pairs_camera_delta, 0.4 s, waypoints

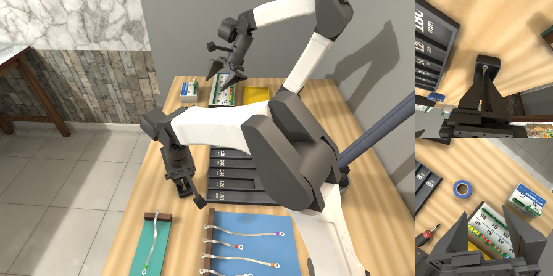R 27 -201 831, -42 79 45, -67 -60 43, 75. L -69 131 651, -7 46 88, -94 26 -21, 5. Camera 1367, -3 -71 -70

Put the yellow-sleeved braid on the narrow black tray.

R: position x=+0 y=+0 z=+0 | L: position x=-2 y=-1 z=+1 rotation rx=-0.1 ry=+0.0 rz=+0.1 grip=+15
